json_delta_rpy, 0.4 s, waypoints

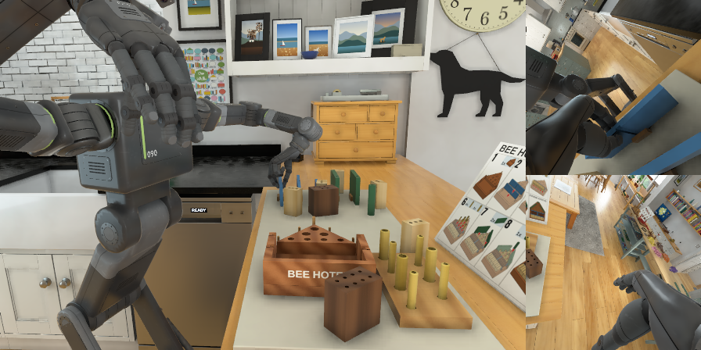R 456 -436 366, 0 0 -100, 97 -24 0, 96, tips 15 -12 123, 21 106 124, 4 106 125, -13 107 122, -28 104 102. L 247 401 76, 8 -19 -98, 93 37 0, 4, tips 15 -38 125, 19 -57 125, 4 -56 124, -10 -40 66, -22 -39 60. Base. Camera 736 -743 404, -43 87 -23, 90 43 -2

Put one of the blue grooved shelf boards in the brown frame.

{"right": {"position": {"x": -0.7, "y": -0.5, "z": 0.1}, "rotation": {"roll": 0.1, "pitch": 0.0, "yaw": 0.0}}, "left": {"position": {"x": 5.9, "y": -11.8, "z": 77.1}, "rotation": {"roll": -0.1, "pitch": -0.1, "yaw": 2.0}, "grip": 0.00, "thumb": {"thumb_x": 4.0, "thumb_y": -38.6, "thumb_z": -20.7}, "index": {"index_x": 0.2, "index_y": 14.6, "index_z": -6.0}, "middle": {"middle_x": 1.7, "middle_y": 18.1, "middle_z": -11.1}, "ring": {"ring_x": -0.1, "ring_y": -0.7, "ring_z": 0.1}, "little": {"little_x": 0.2, "little_y": -0.1, "little_z": 0.0}}}
